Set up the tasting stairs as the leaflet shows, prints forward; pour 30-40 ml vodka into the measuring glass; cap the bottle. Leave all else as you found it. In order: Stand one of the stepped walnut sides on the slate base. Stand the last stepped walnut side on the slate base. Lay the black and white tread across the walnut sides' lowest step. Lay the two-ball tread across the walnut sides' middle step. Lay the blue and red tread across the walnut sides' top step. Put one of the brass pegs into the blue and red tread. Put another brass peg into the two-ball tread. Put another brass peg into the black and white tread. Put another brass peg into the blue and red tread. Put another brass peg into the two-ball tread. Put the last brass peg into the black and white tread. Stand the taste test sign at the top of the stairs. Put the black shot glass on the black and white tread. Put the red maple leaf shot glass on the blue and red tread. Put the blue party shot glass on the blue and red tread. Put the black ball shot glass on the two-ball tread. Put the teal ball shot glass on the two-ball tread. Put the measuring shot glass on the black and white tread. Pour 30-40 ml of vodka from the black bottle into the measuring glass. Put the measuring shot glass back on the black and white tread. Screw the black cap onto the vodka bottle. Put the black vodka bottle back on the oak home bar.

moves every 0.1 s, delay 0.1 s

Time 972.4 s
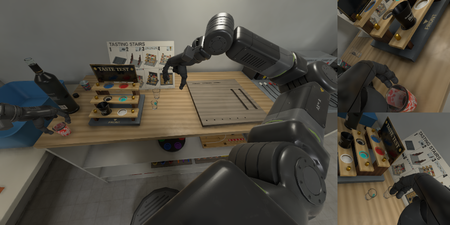C549 R506567350493600505424491564062t514509624i524585626m506585625r490540566l479539560e602546320 L376611322499600500453500412059t515492625i524417626m506418626r490458557l478459552e376557226 E466546

Lr500503505l500500505
Lr500502503l500501504
L500498499r500501503l501501504
L500495499
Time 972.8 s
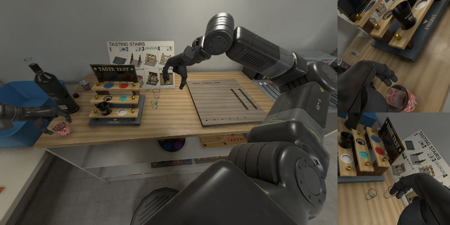C549 R506567350493600505424491564062t514509624i524585626m506585625r490540566l479539560e602546320 L376611322499600500453500412061t515491625i524415626m506415626r490461563l478461558e376557226 E466546

L500489499r500500502
L501479499r500499502
L501472498501499501500
L501476497503494507500e495482488
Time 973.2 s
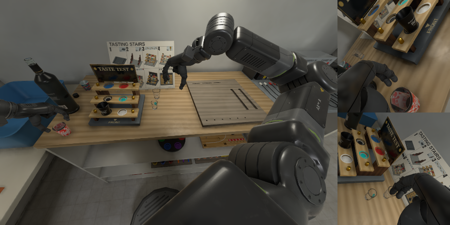C549 R506567350493600505424491564062t514509624i524585626m506585625r490540566l479539560e602546320 L377605322499600500453500412061t515491625i524415626m506415626r490460565l479461560e376555226 E466546

L502486497505489514500e494479482
L503492496506487517500e496476481
L504492497507487517500e498478485
L504500497506489514500
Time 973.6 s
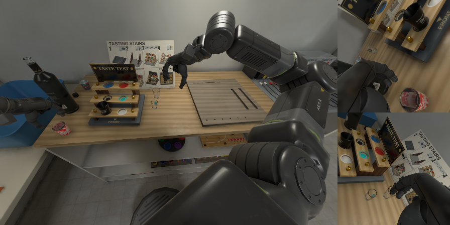C549 R506566350493600506424491564062t514509624i524585626m506585625r490540566l479539560e602546320 L377599321479598505467498406061t515491625i524415626m506415626r490460566l479461560e375547220 E466546

L503509498504492510500
L501506499503496505500
hold
hold
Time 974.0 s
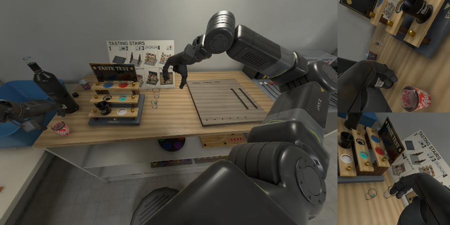C549 R506566350493600505424491564062t514509624i524585626m506585625r490540566l479539560e602545320 L377600321467594508476500403061t515491625i524415626m506415626r490460566l479461560e374543218 E466546

hold
L499509499
L499517499
L499519498
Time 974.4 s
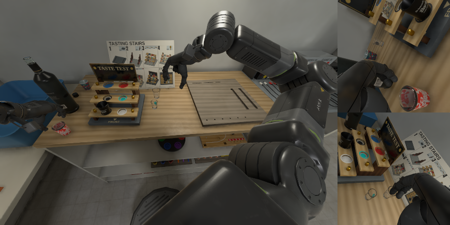C549 R506566350493600506424491564062t514509624i524585626m506585625r490540566l479539560e602545320 L377603321467594508476500403061t515491625i524415626m506415626r490460566l479461560e374543218 E466546

L499514499
L500513498
L500510499
L501506499
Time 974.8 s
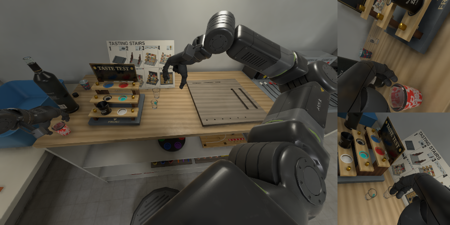C549 R506566350493600506424491564062t514509624i524585626m506585625r490540566l479539560e602545320 L377609321467594508476500403061t515491625i524415626m506415626r490460566l479461560e374547218 E466546

L500502499
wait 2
Lt500496500i500503500m500505500
hold
Lt500496500i500504500m500505500
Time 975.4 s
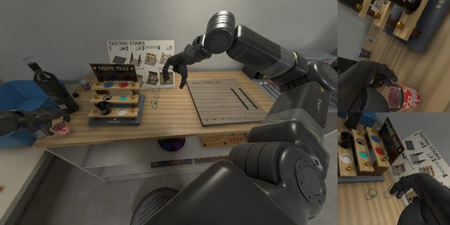C549 R506566350493600506424491564062t514509624i524585626m506585625r490540566l479539560e602545320 L377611321467594508476500403060t515491625i524415626m506416626r490460566l479461560e374548219 E466546

Lt500496500i500504500m500506500
Lt500496500i500504500m500506500
Lt500496500i500505500m500506500
Lt500496500i500506500m500506500
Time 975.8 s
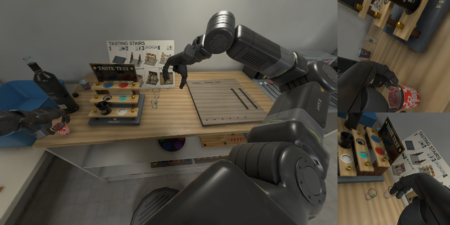C549 R506566350493600506424491564062t514509624i524585626m506585625r490540566l479539560e602545320 L377611321467594508476500403049t515486625i524420626m506423626r490460566l479461560e374548218 E466546

Lt500496500i500506500m500501500
Lt500501499i500506499
Lt500501500m500500499
Lt500494499m500506498
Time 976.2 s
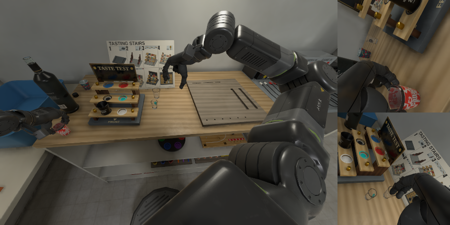C549 R506566350493600506424491564062t514509624i524585626m506585625r490540566l479539560e602545320 L377611321467594508476500403044t515484625i524426626m506425626r490460566l479461560e374548218 E466546

Lt501486498i499504499m500508498r500500497l500500498
Lt501482497i499506499m500508498
Lr500500497l501500497
L500495499i499507499m500508498r500500497l501499497
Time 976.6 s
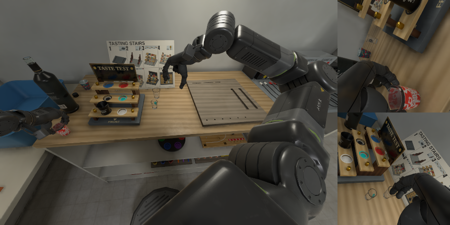C549 R506566350493600506424491564062t514509624i524585626m506585625r490540566l479539560e602545320 L377611321467594508476500403041t515484624i524427625m506427625r490460565l479461559e374548218 E466546

L500488499r500500497
L500482499r500500497l500500498e501488500
L500480499r500500497l500500498e501487499
L504474497
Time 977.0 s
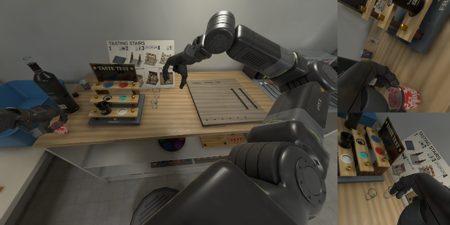C549 R506566350493600506424491564062t514509624i524585626m506585625r490540566l479539560e602545320 L377607321467594508476500403041t515483624i524427625m506427625r490460561l479460555e374546218 E466546

L509464492r500499497l500499498
L512455489
L514454487
L515454488r500499499l500499498
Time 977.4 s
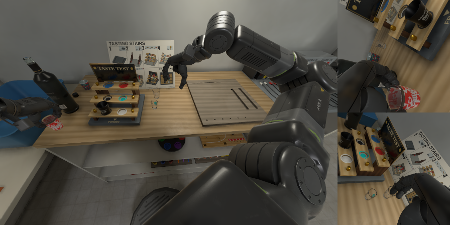C549 R506566350493600505424491564062t514509624i524585626m506585625r490540566l479539560e602545320 L380594318467594508476500403041t515483624i524427625m506427625r490459558l479460553e374540215 E466546

L514454488e503479491
L513454488e504478492
L514455488r499499499e505479494
L511465491
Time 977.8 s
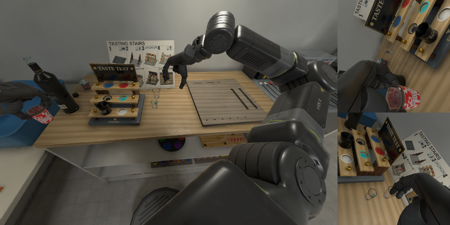C549 R506566350493600505424491564062t514509624i524585626m506585625r490540566l479539560e602545320 L386575314467594508476500403041t515483624i524427625m506427625r490459557l478459551e375532211 E466546

L506482495
hold
hold
L499499499
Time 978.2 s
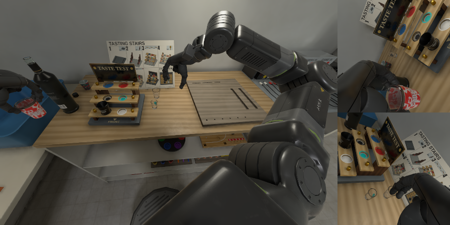C549 R506566350493600506424491564062t514509624i524585626m506585625r490540566l479539560e602545320 L389565312467594508476500403041t515483624i524427625m506427625r490458556l478459551e376527210 E466546

hold
hold
B500499494
B501497484
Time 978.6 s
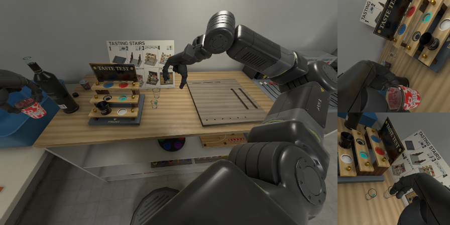C549 R506566350493600506424491564062t514509624i524585626m506585625r490540566l479539560e602545320 L389565312467594508476500403041t515483624i524427625m506427625r490458556l478459551e376527210 E466546

B502495471
B503493460
B504492450
B504490441
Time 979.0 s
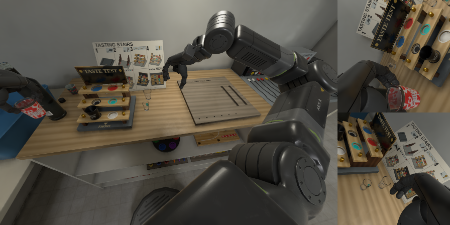C549 R506566350493600506424491564062t514509624i524585626m506585625r490540566l479539560e602545320 L389565312467594508476500403041t515483624i524427625m506427625r490458556l478459551e376528210 E466546

B504489434
B505488427
B505487424
B505486420
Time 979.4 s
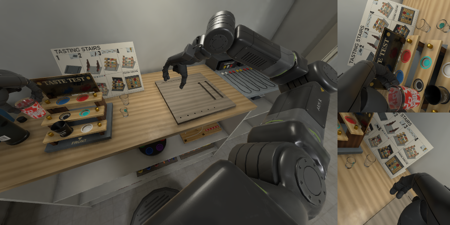C549 R506566350493600506424491564062t514509624i524585626m506585625r490540566l479539560e602545320 L389566312467594508476500403041t515483624i524427625m506427625r490458556l478459551e376527210 E466546

B505487421
B505487422
B505487424
B504488430
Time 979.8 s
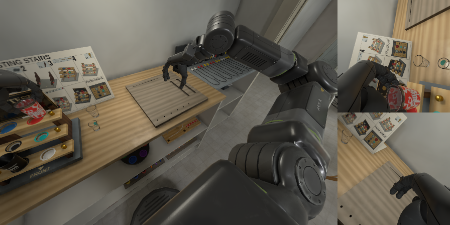C549 R506566350493600505424491564062t514509624i524585626m506585625r490540566l479539560e599545322 L389566312467594508476500403041t515483624i524427625m506427625r490458556l478459551e376527206 E466546

B504489436
B504491445
B503493454
B502494465
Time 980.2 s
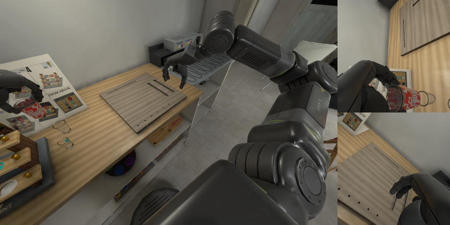C549 R506566350493600505424491564062t514509624i524585626m506585625r490540566l479539560e601545320 L389565312467594508476500403041t515483624i524427625m506427625r490458556l478459551e376527210 E466546

L499499498 B502496476
B501498489
hold
hold
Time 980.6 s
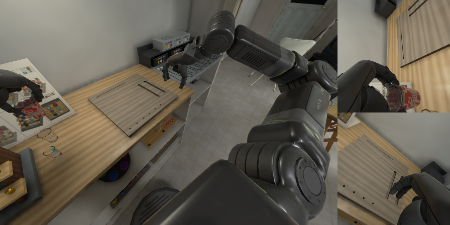C549 R506566350493600505424491564062t514509624i524585626m506585625r490540566l479539560e602545319 L389565312467594508476500403041t515483624i524427625m506427625r490458556l478459551e376527210 E466546

hold
Lt500485498m500509497r500499500
hold
hold
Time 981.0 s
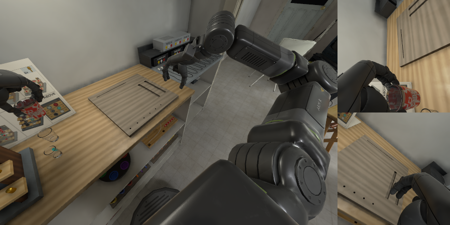C549 R506566350493600506424491564062t514509624i524585626m506585625r490540566l479539560e602545320 L389565312467594508476500403041t515483624i524427625m506428625r490458556l478459551e376527210 E466546

hold
hold
E510498
E531495
E562491
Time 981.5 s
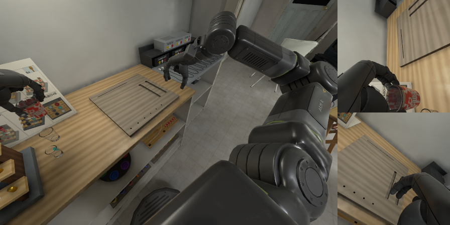C549 R509566350493600506425491566062t514509624i524585626m506585625r490540566l479539560e604545318 L390566314467594509474500403041t515484624i524428625m507428625r490457556l478459551e376528213 E467546

E594487
E623483
E644479
E657478
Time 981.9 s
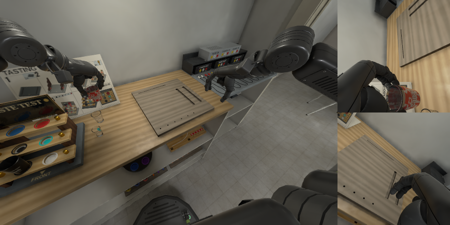C546 R555567337496600508456491589062t514509624i524585626m506585625r490540566l479539560e630547270 L432567349473594521439500421041t515484624i524428625m507428625r490457556l478459551e380529261 E489542

E659477
E650479
E633481
E606485
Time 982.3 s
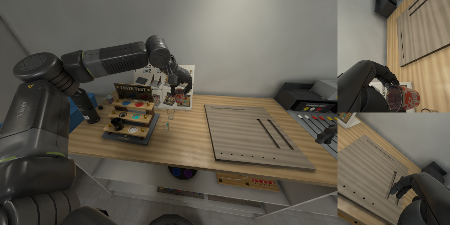C540 R610569279502600509520491598062t514509624i524585626m506585625r490540566l479539560e629549181 L521569364491594533403500475041t515484624i524428625m507428625r490457556l478459551e426531327 E527537

E573490
hold
hold
hold
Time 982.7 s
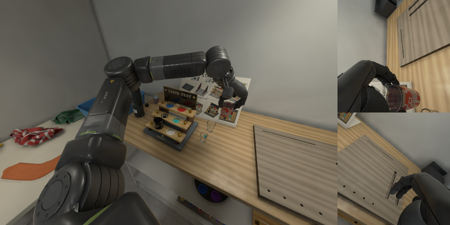C537 R621571242504600508549491587062t514509624i524585626m506585625r490540566l479539560e609550143 L562570351502594534400500506041t515484624i524428625m507428625r490457556l478459551e460532345 E545535

hold
hold
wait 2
L485483509500502500500
L470468519500504500500
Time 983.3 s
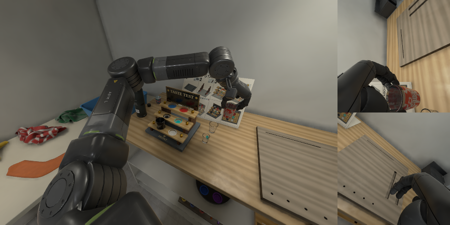C537 R621571241504600508550491586062t514509624i524585626m506585625r490540566l479539560e608550142 L563570350502594534400500507041t515484624i524428625m507428625r490457556l478459551e462532345 E546534

L460463526500505499500
L457470527500506500500
L455478530500507500500e468507497
L454486531500508500500t502484498i499506499m499509497e468508496
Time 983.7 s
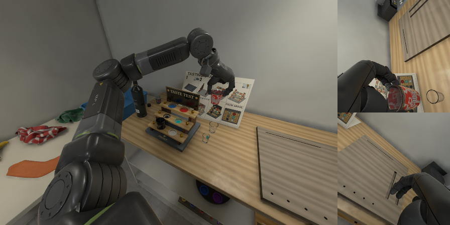C537 R621571241504600508550491586062t514509624i524585626m506585625r490540566l479539560e608550142 L548557361505594534401500515041t515484624i524428625m507428625r490457556l478459551e450533345 E546534

L452492532500508500500
L452498531500508501500
L454507531500508501500
L458516529500508500500
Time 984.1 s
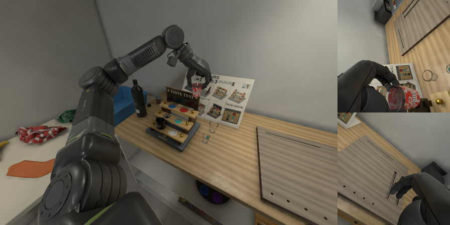C537 R621571241504600508550491586062t514509624i524585626m506585625r490540566l479539560e608550142 L528555374509594533404500527041t516483625i524427625m506428625r490457556l478459551e437539343 E546534

L470532521500505500500t500485498
L484544511500503501500
L494548504e485515495
L499540500e489510496
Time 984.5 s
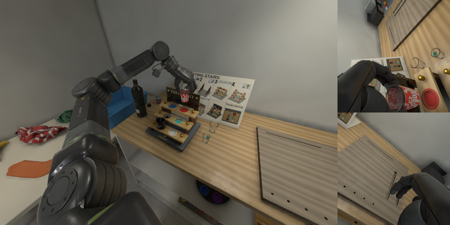C537 R622571241504600508550491586062t514509624i524585626m506585625r490540566l479539560e608550141 L517569381511594532406500533041t516484625i524428625m506428625r490457556l478459551e428547341 E546534

L501524499e493505497
Lt499484497m500508498
hold
hold
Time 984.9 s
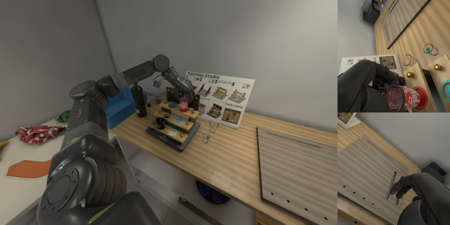C537 R621571241504600508550491586062t514509624i524585626m506585625r490540566l479539560e608550141 L517578381511594532406500533041t516483625i524427625m506428625r490457556l478459551e425549340 E546534

hold
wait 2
L502499499
hold
hold
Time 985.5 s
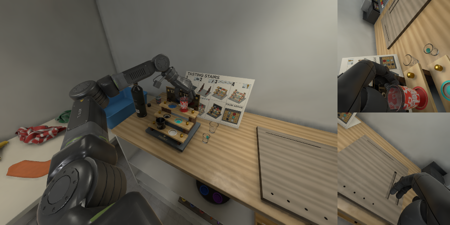C537 R621571241504600508550491586062t514509624i524585626m506585625r490540566l479539560e608550141 L518578381511594532406500533041t515483624i524427625m506428625r490457556l478459551e426549340 E546534

hold
L500503500501500500500
L501507500
L501508499
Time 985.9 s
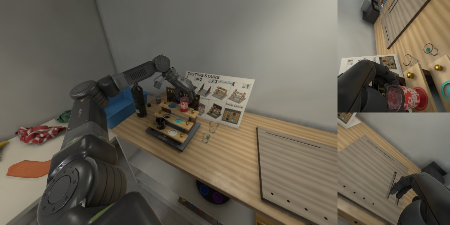C537 R621571241504600508550491586062t514509624i524585626m506585625r490540566l479539560e608550141 L518579381511594532406500533041t515483624i524427625m506428625r490457556l478459551e426549340 E546534

L500506499
L500505500
L500504500
L500503500
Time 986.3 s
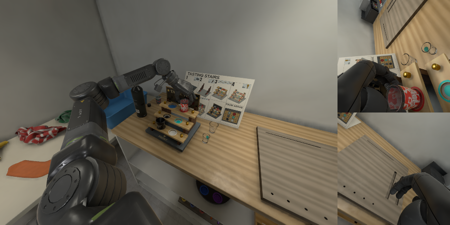C537 R621571241504600508550491586062t514509624i524585626m506585625r490540566l479539560e608550141 L518582381511594533406500533041t515483624i524427625m506428625r490457556l478459551e425550340 E546534

L500502500
L500501500
L500501499
hold
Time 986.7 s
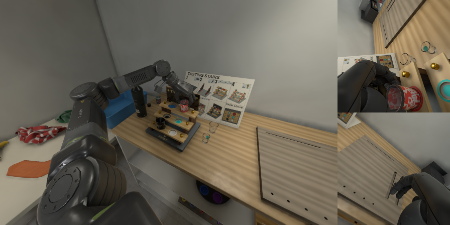C537 R621571241504600508550491586062t514509624i524585626m506585625r490540566l479539560e608550141 L518583381511594533406500533041t515483624i524427625m506427625r490457556l478459551e425551340 E546534

hold
L500500500
hold
Lt501489498i500505499m500507498
Lt500496500i500502500m500502500
Lt500501500i500499500m500499500
Lt500501500i500498500
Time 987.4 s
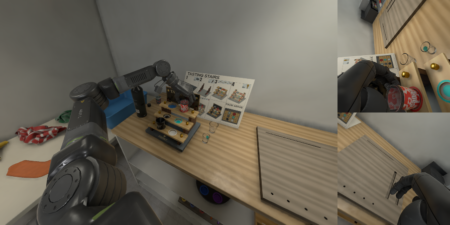C537 R621571241504600508550491586062t514509624i524585626m506585625r490540566l479539560e608550142 L518583381511594533406500533042t514484624i524427625m506427625r490457556l478459551e425551340 E546534

Lt500501500i500498500m500498500
Lt500502500i500497500m500498500
Lt501505500i500493500m500493500r500501501l500501501
Lt501508500i500490500m500489500r500502504l501503503
Lt501505500m501491500l501502505
